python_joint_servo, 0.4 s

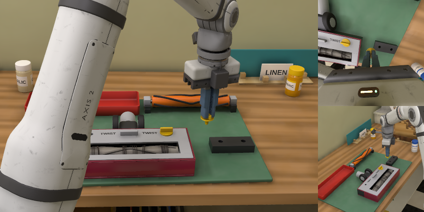R joints 16 23 98 0 59 -55, 568 -141 111, 0 0 -100, 63 -77 0, 5. Torso joints 418. Base. Camera -309 -279 587, 85 24 -47, 29 -96 3
arm.servo_j([0.271, 0.397, 1.715, 0.002, 1.025, -0.960])
arm.gripper.move(0.005)
torso.move(0.418)
base.move(0.000, 0.000, 0.000)

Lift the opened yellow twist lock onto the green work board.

arm.servo_j([0.384, 0.522, 1.523, -0.001, 1.089, -0.628])
arm.gripper.move(0.000)
